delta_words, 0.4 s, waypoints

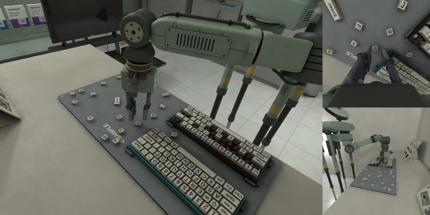R -35 379 440, 0 100 0, 99 0 -15, 27. Camera 440, 5 62 78, 100 -8 0

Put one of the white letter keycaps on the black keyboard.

R left 1 down 29 away 1 tipaway 0
